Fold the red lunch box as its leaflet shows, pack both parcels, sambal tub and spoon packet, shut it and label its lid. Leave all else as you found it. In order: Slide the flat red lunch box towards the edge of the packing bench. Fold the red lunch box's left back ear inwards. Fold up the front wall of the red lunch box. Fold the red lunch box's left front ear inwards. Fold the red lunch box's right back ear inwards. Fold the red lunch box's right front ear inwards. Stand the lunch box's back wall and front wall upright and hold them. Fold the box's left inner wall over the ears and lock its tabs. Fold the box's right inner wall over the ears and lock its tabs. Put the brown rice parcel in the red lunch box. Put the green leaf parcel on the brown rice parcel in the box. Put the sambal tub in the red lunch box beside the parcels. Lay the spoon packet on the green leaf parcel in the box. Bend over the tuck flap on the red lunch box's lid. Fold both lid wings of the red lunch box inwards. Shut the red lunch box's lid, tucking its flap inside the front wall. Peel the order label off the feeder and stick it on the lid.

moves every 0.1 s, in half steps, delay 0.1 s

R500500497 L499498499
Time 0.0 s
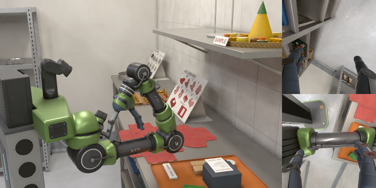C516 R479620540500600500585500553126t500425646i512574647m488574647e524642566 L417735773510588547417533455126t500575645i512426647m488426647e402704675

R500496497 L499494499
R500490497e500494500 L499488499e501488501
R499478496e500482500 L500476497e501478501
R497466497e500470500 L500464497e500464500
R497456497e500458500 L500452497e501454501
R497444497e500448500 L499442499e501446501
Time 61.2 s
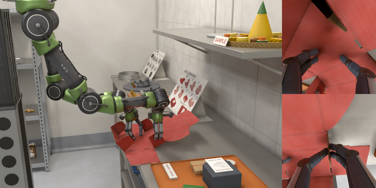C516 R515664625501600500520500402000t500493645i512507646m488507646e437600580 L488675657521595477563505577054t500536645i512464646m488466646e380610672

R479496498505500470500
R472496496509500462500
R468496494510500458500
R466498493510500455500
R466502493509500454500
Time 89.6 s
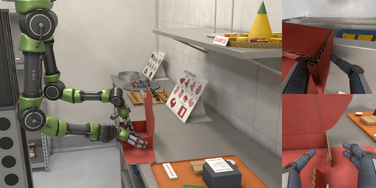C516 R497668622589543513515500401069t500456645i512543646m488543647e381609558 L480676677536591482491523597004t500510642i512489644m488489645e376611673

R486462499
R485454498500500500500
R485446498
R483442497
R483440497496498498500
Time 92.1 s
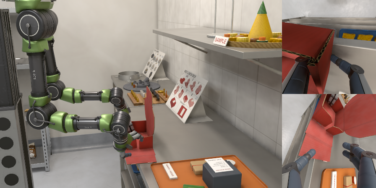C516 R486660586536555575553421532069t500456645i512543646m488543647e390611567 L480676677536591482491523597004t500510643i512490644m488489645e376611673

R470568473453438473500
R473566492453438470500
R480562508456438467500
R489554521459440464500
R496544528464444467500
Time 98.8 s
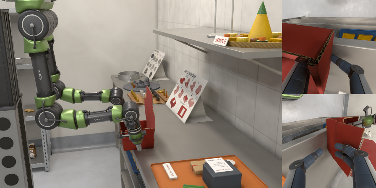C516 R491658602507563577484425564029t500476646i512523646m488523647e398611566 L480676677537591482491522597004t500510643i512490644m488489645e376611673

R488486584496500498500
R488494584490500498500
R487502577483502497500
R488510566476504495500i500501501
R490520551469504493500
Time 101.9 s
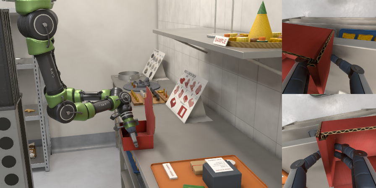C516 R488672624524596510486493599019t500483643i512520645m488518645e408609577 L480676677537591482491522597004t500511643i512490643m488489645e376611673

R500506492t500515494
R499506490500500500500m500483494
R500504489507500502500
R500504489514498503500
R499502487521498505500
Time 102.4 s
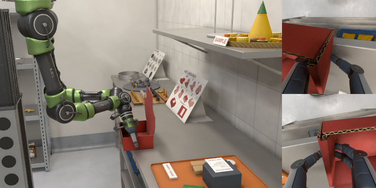C516 R488672623524596512486491599018t500484643i512520646m488519645e408609577 L480676677537591482491523597004t500510643i512490643m488489645e376611673

R499500487527498505500
R499498487530498505500
R500496489530496505500t500512495i500482494m500481493
R500494489531496504500
R500494492531496504500
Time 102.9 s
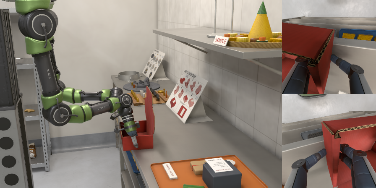C516 R488672622520593531484472595014t500487642i512519646m488518646e404610572 L480676677537591482491522597004t500511643i512490643m488489645e376611673

R500494492528498504500
R500494494520498504500t500510497i500484494m500481493
R499496496513498502500
hold
Rt500510497m500484493
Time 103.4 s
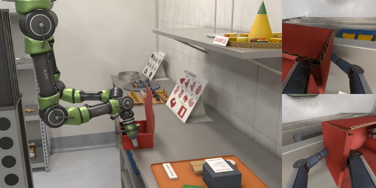C516 R488672622517588545483458589004t500490641i512512645m488512645e401611569 L480676677537591482491522597004t500511643i512490643m488490645e376611673

hold
hold
Li500516492m500517491
R500498500t500510496i500488495m500483492
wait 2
R499500501494502500500
R499502501487502498500
R498502504480502496500
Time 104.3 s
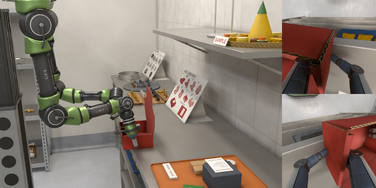C516 R488672622518588544483459590004t500491642i512512645m488512645e401611569 L480676677537591482491522597004t500511643i512490643m488490645e376611673

R498504504478504496500
R498504507475504496500
R500504506475504496500t500512496i500488495m500482492
R498506507475504496500
R498506504476504495500
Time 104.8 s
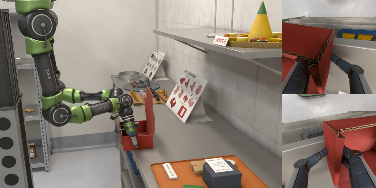C516 R488673622521594528484475596004t500489643i512510645m488511645e404610572 L480676677537591483491522597004t500511643i512490643m488490645e376611673

R498508504478502496500
R498512504478502496500
R500514506476502498500
R500516506476504498500t500514494m500484493
R498518504477504499500
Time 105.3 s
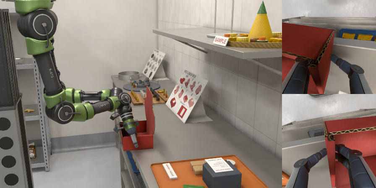C516 R488673622525596511486492599003t500489643i512510644m488510644e407610576 L480676677537591483491522597004t500511643i512490643m488490645e376611673

R498520504480502499500
R500522503482502498500t500516492m500487495
R500522503485502498500
hold
R499520501494500503500
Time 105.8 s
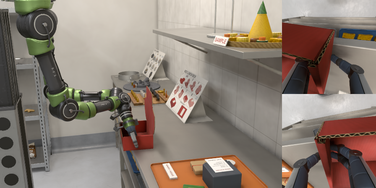C516 R488673623527596498488505599003t500488643i512509644m488509644e410608581 L480676677537591483491522597004t500511643i512490643m488490645e376611673

R500520500
hold
hold
R500510500 L496504501
R500500500500500500500 L499498501500498500500
R507500502 L504498502
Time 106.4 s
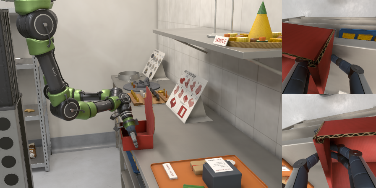C516 R488673623527596497488507599003t500488643i512509644m488509644e411608582 L480676677537591483491522597004t500511643i512490643m488490645e376611673

R517500503 L513498505
R534500507500498500500 L528498507500498500500
R551502508500496500500 L544498509500496500500
R567502511500494500500 L559500511t500493498i500512494m500513494
R580502513500494500500 L569500513499494499500t500494498i500511495m500512494
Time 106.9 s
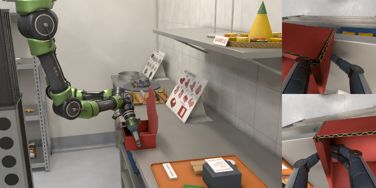C516 R492673624527596497487507599004t500488643i512510644m488509645e414607584 L484676678537592484489522597004t500511644i512491643m488490645e380611673

R587502515500494500500 L573500514499494499500
R590502515500494500500 L574500516499494499500
R583502513500494500500 L570500514500494500500
R573502511 L563500512500494500500
R553502508501496499500 L546498509
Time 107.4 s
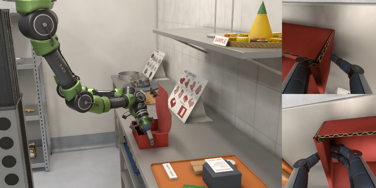C516 R510673627526596498483507598003t500489643i512510644m488509645e427602592 L499676681538591485486522596005t500512644i512490643m488490645e395608673

R537502504 L531498507t500493498i500512494m500513494
R520502501 L517500503m500512494
hold
Lt500491497i500513494m500514493
Lt500489496i500515493m500515492
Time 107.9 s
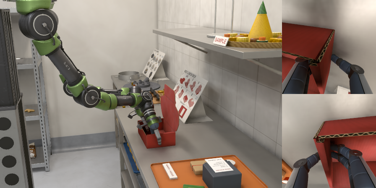C516 R518673629527596499481506598004t500489643i512510644m488510645e433598595 L506676682538591486484522596005t500512644i512490643m488490645e402606673

Lt500487495i500516492m500517491
hold
R499500499
Lt500488495
hold
hold
R499498499
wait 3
Rt500511495i500492497m500490496 Lt500492497i500512494m500512494
Rt500503499i500497499m500497499 Lt500498499i500504498m500504498
Rt500499500i500501500m500501500 Lt500501500i500499500m500499500
Rt500498500i500502500m500502500 Lt500502500i500498500m500498500
Rt500497500i500503500m500503500 Lt500503500i500497500m500497500
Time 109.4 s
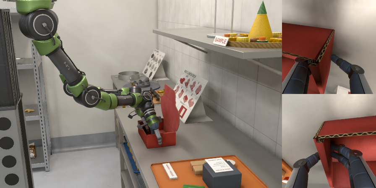C516 R518673629527596499481506598007t500487643i512511645m488511645e433598595 L506676682538591486484522596007t500513644i512489644m488488645e402606673

Rt500496500i500505500m500505500 Lt500505500i500496500m500495500
Rt500485501i500516501m500517501 Lt500509501i500490502m500491501
Rt500477502i500523502m500523501 Lt500509502i500491502
Rt500471502i500529502m500526502 Lt500510502m500494501
Rt500470501i500530501m500530501 L497500500t500509502i500497501
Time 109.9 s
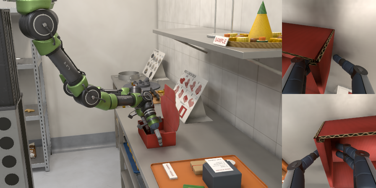C516 R518673629527596499481506598041t500470645i512528646m488529646e433598595 L506676682538591486484522596023t500519644i512480646m488480646e402606673

Rt500475500i500526500m500526500 Lt500509502i500498501
Lt500508502
Lt500508502m500499500
hold
Rm500502500 L497502500
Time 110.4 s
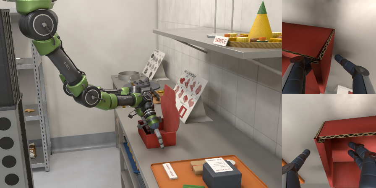C516 R518673629527596499481506598100t500441646i512558647m488558647e433598595 L506675682538591486484522596029t500524645i512477647m488477646e402606673

R496494498i500501500 L493496501
R493488498 L490486504
R489474500 L483470505
R486458499 L477450508t500501500
R482444501 L471436507t500496499
R480438499 L470430509t500495499
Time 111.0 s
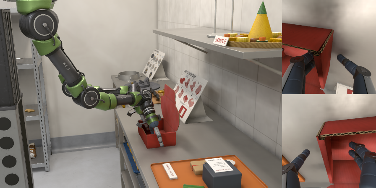C516 R517670629527596499481506598101t500441645i512559647m488559647e431599594 L504671683538591486484522596036t500530646i512477647m488477646e399607674

R480436499 L470430509t500495499
R483442499 L473434509
R486456499 L477448508
R492468500 L483464505
R494482500
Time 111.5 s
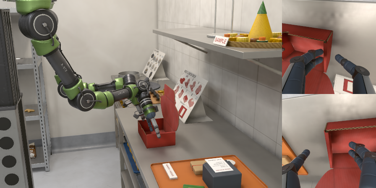C516 R513658629527596499481506598101t500441645i512559647m488559647e428601592 L498658685538591486484522596030t500524645i512477647m488477646e394608674

L494490500
L497496500
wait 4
R497498497
hold
hold
hold
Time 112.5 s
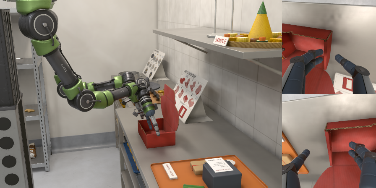C516 R513656629527596499481506598101t500441645i512559647m488559647e427601592 L497656686538591486484522596030t500524645i512477647m488477646e393608674

R497496494500496503500 L497494514499496499500
R499494490501492504500 L494490532499492499500
R501492477501482507500 L490480566499486496500
R503488468502474511500 L488472596497482494500
R505486455504466516500 L485466623499478493500
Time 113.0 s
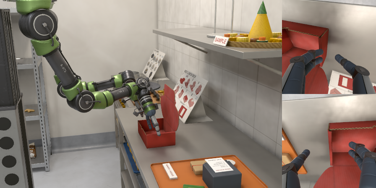C516 R513655627524597501475505597101t500441645i512559647m488559647e427602591 L497654692540591487479523595030t500524645i512477647m488477646e393608675

R508484449505460517500 L483462635499478493500
R511488444504456519500 L483460644500478492500
R515492443504454519500 L483460647500478492500
R518498443501452518500 L483460647502478490500
R518506443499452517500 L482462645500476492500
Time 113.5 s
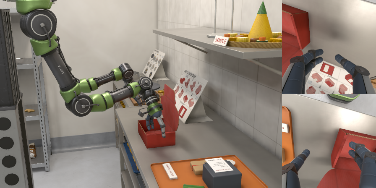C516 R515653616510599509448498585101t500441645i512559647m488559647e426604584 L494646721547588492466526591030t500524645i512477647m488477646e393608680

R516510450498454513500 L482462639500476492500
R512510457498460510500 L482464631499478490500
R508506468498468507500 L483470603500482492500
R504502478500478506500 L487478575502488493500
R502500487 L491486541502492496500
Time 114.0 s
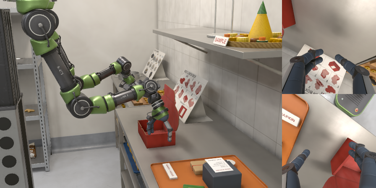C516 R518655608498600508426493567101t500441645i512559647m488559647e427604580 L491639748553585499455529585030t500524645i512477647m488477646e397606689

L497492517501496499500
hold
hold
hold
hold
hold
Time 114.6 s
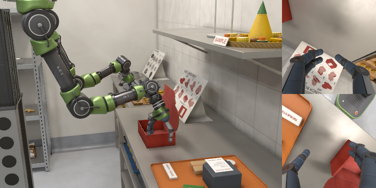C516 R518655607497600509424492564101t500441645i512559647m488559647e427604579 L491638751553585501453529584030t500524645i512477647m488477646e398605691

L497496497
hold
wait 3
B503494502
B508484506
B514472511
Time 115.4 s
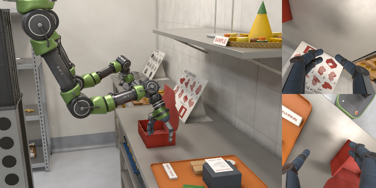C516 R518654607497600508424492564101t500441645i512559647m488559647e427604579 L491638751554584501453529583030t500524645i512477647m488477646e398605690

B518462515
B523454518
B526448521
B528444522
R496498501 B528443523
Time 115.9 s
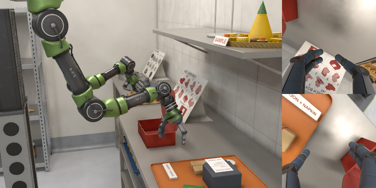C516 R534655597496600508420492559101t500441645i512559647m488559647e445604564 L498638739553585504448529581030t500524645i512477647m488477646e409605674

B528445522
B526449521
B523454518
B518462515
B514472511
